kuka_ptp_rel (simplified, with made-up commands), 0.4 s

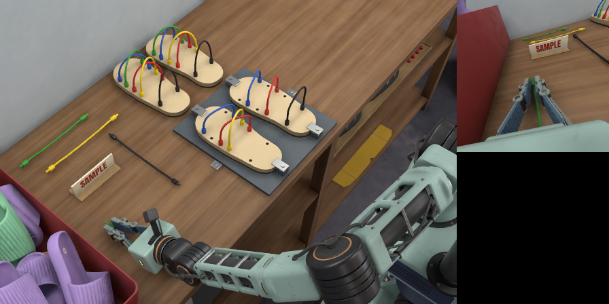R joints -90 78 -48 95 -92 15 -9, 565 419 21, 89 3 -46, 3 -100 1, 10. Torso joints 353. Base. Camera -46 761 1191, 38 -46 -80, -77 -63 0

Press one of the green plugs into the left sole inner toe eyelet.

PTP_REL {A1 -1.03, A2 -4.67, A3 -0.27, A4 3.64, A5 1.82, A6 -1.08, A7 -4.73}
GRIP(0.4)
